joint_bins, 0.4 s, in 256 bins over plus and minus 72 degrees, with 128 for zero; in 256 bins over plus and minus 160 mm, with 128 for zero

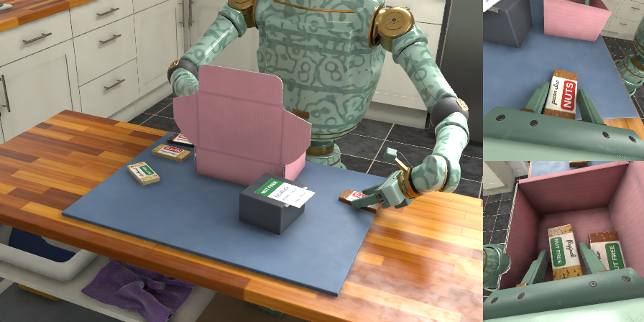R joints 64 19 -62 84 -118 86 -77, 491 31 32, -15 64 -76, 97 23 0, 59. L joints 53 45 -32 57 -114 120 -138, 521 331 25, -8 -80 -59, -100 10 0, 54. Torso joints 301. Base. Camera 1737 668 774, -77 -43 -47, -49 87 1

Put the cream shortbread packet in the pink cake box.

128 128 128 128 128 128 128 138 128 128 128 128 128 128 128 110 128 128 128 128
